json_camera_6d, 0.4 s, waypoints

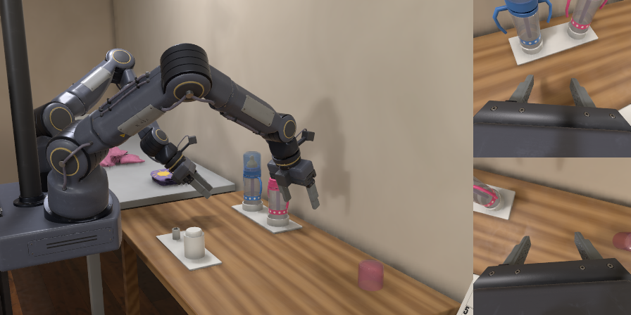R 164 109 1434, 30 81 51, 72 15 -67, 80. L -91 104 1751, 72 67 16, 0 23 -97, 66. Base. Camera 595, -2 -97 -23
{"right": {"position": [0.164, 0.109, 1.434], "rotation": [0.620, -0.570, 0.539, 0.723, 0.149, -0.674], "gripper": 0.080}, "left": {"position": [-0.091, 0.104, 1.751], "rotation": [0.692, -0.703, -0.163, 0.001, 0.227, -0.974], "gripper": 0.066}, "base": [0.000, 0.000, 0.000]}

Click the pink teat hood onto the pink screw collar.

{"right": {"position": [0.224, 0.175, 1.320], "rotation": [0.623, -0.743, 0.246, 0.542, 0.183, -0.820], "gripper": 0.080}, "left": {"position": [-0.092, 0.104, 1.751], "rotation": [0.693, -0.703, -0.163, 0.002, 0.228, -0.974], "gripper": 0.066}, "base": [0.000, 0.000, 0.000]}
